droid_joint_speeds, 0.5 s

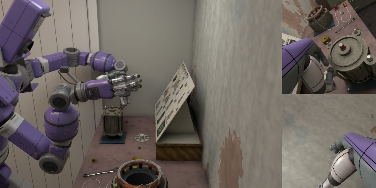R joints 60 -3 15 136 8 -70 79, 545 -237 489, 83 53 18, 52 -85 10, 96, tips 15 -12 123, 21 106 124, 4 106 125, -13 107 122. L joints 120 57 -105 78 130 -66 -72, 531 265 165, 0 1 -100, -14 99 1, 9, tips 17 -30 106, 18 -64 108, 6 -44 74, -10 -40 66. Torso joints 448. Base. Camera 525 -1099 747, 7 93 -35, 100 -8 0

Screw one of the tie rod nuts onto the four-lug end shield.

[0.01, 0.00, 0.00, 0.00, 0.00, -0.01, 0.00, 0.00, 0.000, 0.000, 0.000, 0.000, 0.000, 0.000, 0.000, 0.000, 0.000, 0.000, 0.000, 0.000, 0.45, 0.31, -0.51, 0.83, -1.29, 0.83, 2.47, 0.91, 0.000, 0.000, 0.000, 0.000, 0.000, 0.000, 0.000, 0.000, 0.000, 0.000, 0.000, 0.000, -0.001, 0.000, 0.000, 0.000]
